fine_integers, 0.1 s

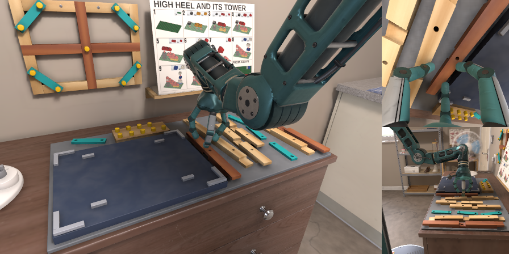R 444 -229 46, 5 13 -99, 39 91 14, 50, tips 0 -33 152, 29 17 152, -29 17 152. Base. Camera 102 296 386, 55 -71 -44, -78 -62 3
44393,-22940,4550,6225,30453,2157,4984,0,-3337,15209,2873,1659,15242,-2868,1656,15243,0,0,0

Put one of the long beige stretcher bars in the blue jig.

43867,-23573,5435,5950,30518,1604,5034,0,-3384,15222,2880,1716,15250,-2874,1713,15251,0,0,-5
